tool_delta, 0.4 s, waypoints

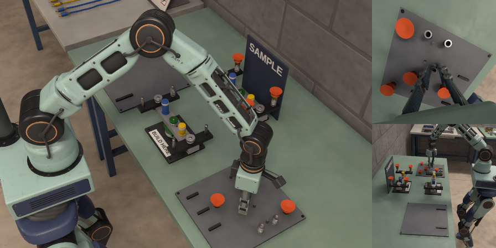R 167 1043 694, 0 100 0, -34 0 -94, 26. Base. Camera 1935, 0 72 70, 100 0 0

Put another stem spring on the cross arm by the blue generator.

R500500496500500500489 B500500500
